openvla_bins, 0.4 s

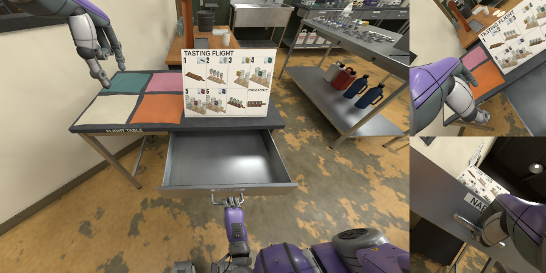R 85 262 543, -2 -16 99, -2 -99 -17, 0, tips 15 42 123, 22 51 124, 4 50 123, -13 53 120. L -187 -133 280, 0 65 76, 0 76 -65, 38, tips 15 -10 124, 15 -83 125, 6 -43 74, -10 -40 66. Base. Head 0 50. Camera 1327, 0 -64 -77

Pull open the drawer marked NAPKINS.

129 130 124 128 128 128 0 128 122 132 129 131 130 128 128 129 128 128 128 128 128 128 128 128 128 101 128 128 128 128 128 128 128 128 128 128 128 128 128 128 128 128 128
